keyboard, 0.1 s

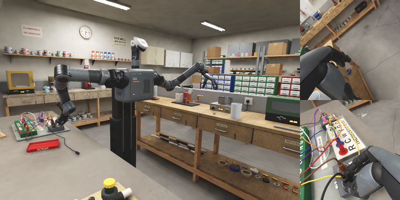R -745 438 1307, -66 69 -28, -10 29 95, 2, tips 13 34 123, 25 60 126, 6 45 63, -14 43 57. L 544 146 1571, 0 100 0, -69 0 73, 96, tips 17 13 122, 29 -106 123, 6 -107 125, -18 -107 121. Base. Camera 503, 0 17 99, 100 -2 0

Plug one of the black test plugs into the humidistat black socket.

R> z3 thumb 0 -2 0 index 0 2 0
